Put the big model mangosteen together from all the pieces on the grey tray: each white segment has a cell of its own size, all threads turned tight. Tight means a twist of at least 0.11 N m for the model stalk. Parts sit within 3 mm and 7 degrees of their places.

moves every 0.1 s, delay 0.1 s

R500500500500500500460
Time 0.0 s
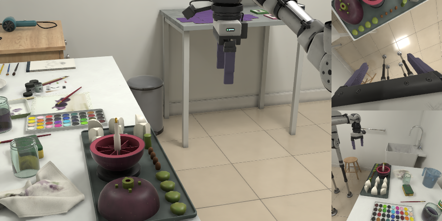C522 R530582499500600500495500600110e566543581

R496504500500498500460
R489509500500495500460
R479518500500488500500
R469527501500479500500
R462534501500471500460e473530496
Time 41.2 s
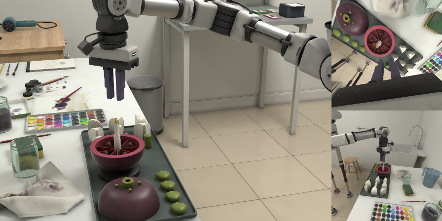C522 R466600509500600500408500538017e535560562

R517527551500471499500e529521534
R517530549500472499500e529521530
R516532547500474500500e531521528
R515532543500478500500e528520523
R513530536500482500500e524519518
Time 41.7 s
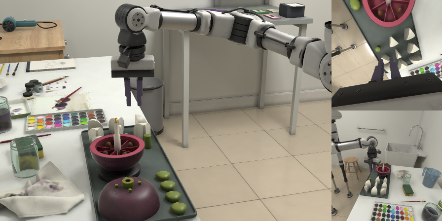C522 R474615536500600500401500489017e550570580

R509524525501488500500e516513511
R505518516501493500500
R502509507500497500500
hold
R500500500
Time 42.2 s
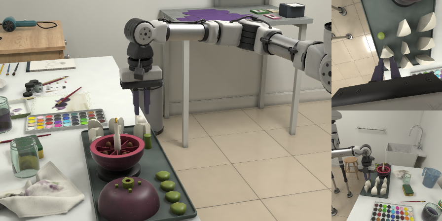C522 R477625545500600500404500473017e558577586

hold
R500501500500500500539
R500502500
R500504500
R500506501
R500508501
R500508500
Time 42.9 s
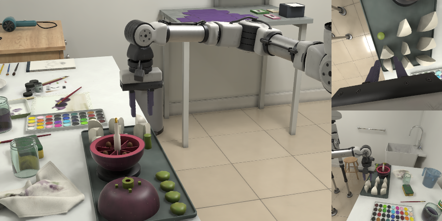C522 R477626546500600500404500473044e558578586

R500509500
R500513500
R500517500
R500517500
R500514500
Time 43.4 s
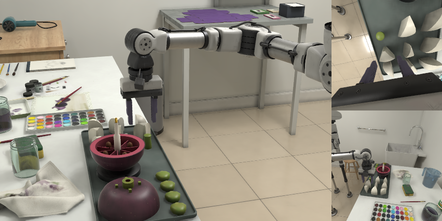C522 R477632546500600500404500473056e559582586

R500509500e500500500
R500505500e500499500
R500502500
hold
hold
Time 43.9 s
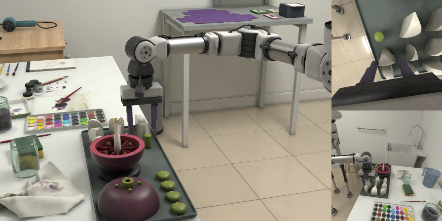C522 R477637546500600500404500473056e559583586

hold
R500500500500500500495
hold
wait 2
R500500500500500500495
hold
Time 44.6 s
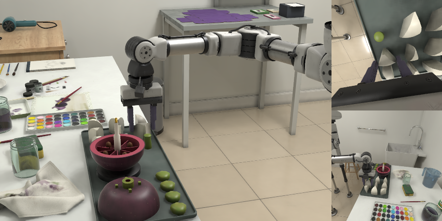C522 R477637546500600500404500473051e559583586

R500500500500500500495
hold
R500496498500499500500
R499487496500497500500
R494477488500494500500
R488468476500490500500
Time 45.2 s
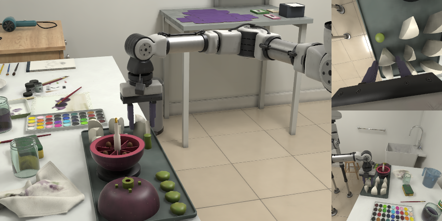C522 R477634544500600500405500470049e558582586

R484465465500486500500e473479482
R480466457500484500500e468478476
R478469453500482500500
R477473450500481500500
R478477452500483500500
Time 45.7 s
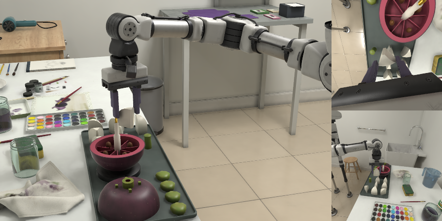C522 R468616523501600500417501445049e544573575

R479481454500486500500e472487466
R482488463500489500500
R487495473500493501500
R493499485500497501500
R497500494
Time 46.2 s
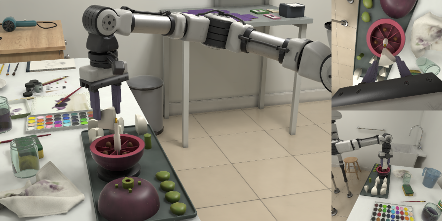C522 R459610504501600500430501429049e530568559

hold
R500500500499500500500
hold
R501504500
R501512500500499500500
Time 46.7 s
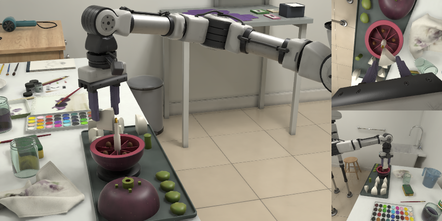C522 R459610503500600500430500429049e529568558

R500517500
R500518500
R500517500e499506501
R500515500e501503502
R500511500e500505501
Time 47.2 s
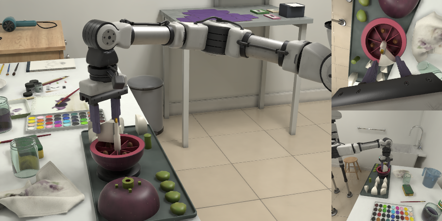C522 R459618503500600500431500428049e530573559

R500508500e500506501
R500507500e500504501
R500507500e501501501
R500507500e501502501
R500505500e501503501
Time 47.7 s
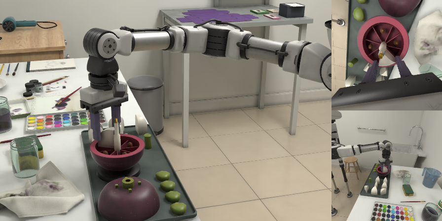C522 R459623503500600500431500428049e530574559

R500503500
R500503500
hold
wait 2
R500500500500500500510
R500500500500500500506
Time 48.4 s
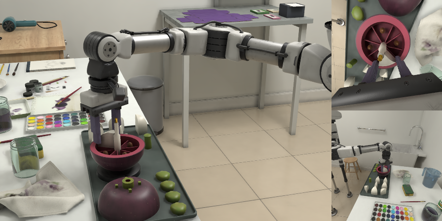C522 R459625503500600500431500428049e530576559

hold
hold
hold
hold
hold
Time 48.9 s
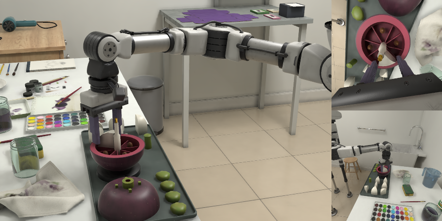C522 R459625503500600500431500428055e530576559

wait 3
R500491501
R500482502500501500500
R501473510500504500500
R501471520500508500500
R500477536500511500500e512488514
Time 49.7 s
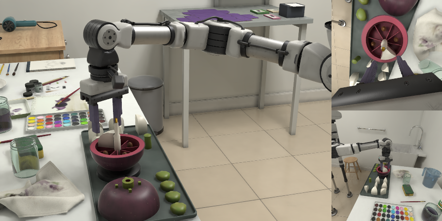C522 R459616506500600500428500431055e530573560

R499488549500514500500e516492519
R499500557500516500500e519498522
R500508558500517500500e520503522
R500515557500517499500e518507519
R500518555501516499500e516509516
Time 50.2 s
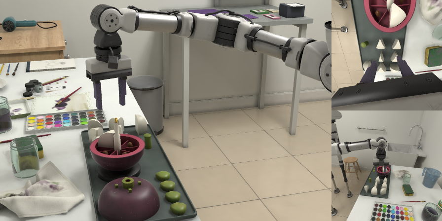C522 R458614533500600500412500453055e539570570

R500520550501513500500e512509513
R500520543500511500500
R500517531500508500500
R500514518
R500507508501502500500
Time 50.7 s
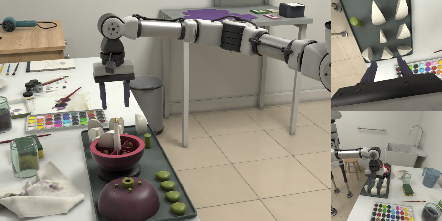C522 R457624554501600499404501472055e545575576

R500502503
hold
hold
R499508500
R499517500
R500522499
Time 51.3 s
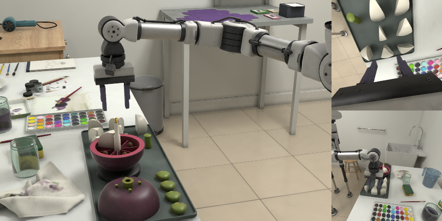C522 R457626556501600500404501473055e545577576

R500521499
R500517500e502506502
R500514500
R500508500
R500506500
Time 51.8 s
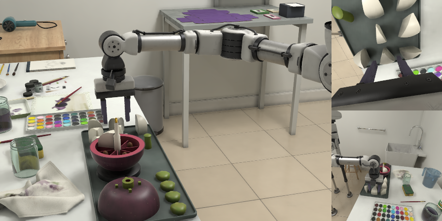C522 R457636556501600500404501473055e545581577

hold
hold
hold
R500500500500500501495
hold
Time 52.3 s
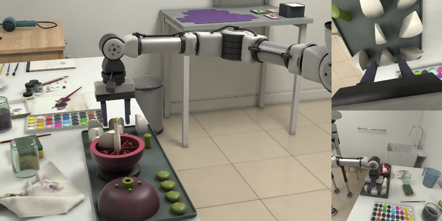C522 R457637556501600500404501473055e545582577

hold
hold
hold
R500500500500499500495
hold
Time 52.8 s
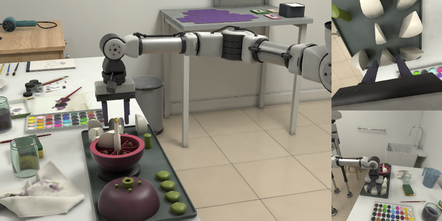C522 R457637556500600500404500473045e546582577

R500500500500500500495
hold
hold
R500495500
R500487500
